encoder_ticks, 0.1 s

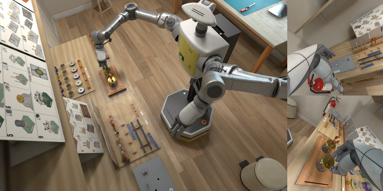R joints 49 74 -44 103 106 -62 -46, 628 -342 976, 10 -3 -99, 24 97 0, 25, tips 15 30 134, 26 73 136, 6 71 135, -11 43 71. L joints 55 129 -26 135 106 -69 55, 425 439 1286, 0 0 -100, -97 -26 0, 104, tips 9 10 133, 25 -112 135, 6 -113 136, -11 -113 131. Torso joints 726. Base. Camera 652 682 2061, -14 -50 -85, -91 40 -8
2608,2893,1544,3220,3254,1347,1529,25,15,30,134,26,73,136,6,71,135,-11,43,71,2676,3512,1753,3579,3251,1258,2679,104,9,10,133,25,-112,135,6,-113,136,-11,-113,131,726,0,0,2048

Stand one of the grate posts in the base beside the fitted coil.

2626,2898,1555,3214,3268,1325,1536,24,15,30,134,26,71,136,6,71,135,-11,43,71,2676,3511,1753,3579,3251,1257,2679,104,9,10,134,25,-112,135,7,-112,135,-11,-113,131,726,0,0,2048
